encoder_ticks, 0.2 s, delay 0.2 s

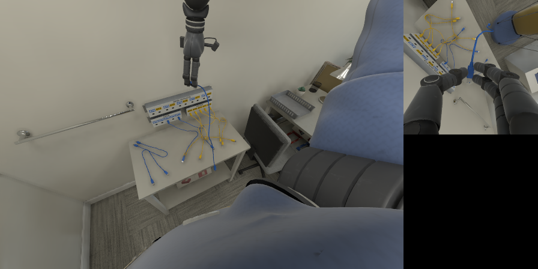R joints 140 47 -121 124 -73 29 21, 621 -250 605, 6 8 -100, -80 60 0, 9, tips 0 -17 176, 15 15 178, -15 14 178. Torso joints 880. Base. Head -27 51. Camera 124 -42 910, 56 -28 -78, -45 -89 0
3642,2588,670,3461,1218,2379,2284,9,0,-17,176,15,15,178,-15,14,178,880,0,0,2048,1742,2628

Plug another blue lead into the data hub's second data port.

3642,2587,671,3461,1217,2381,2285,0,0,-6,171,15,6,174,-15,7,175,880,0,0,2048,1742,2628
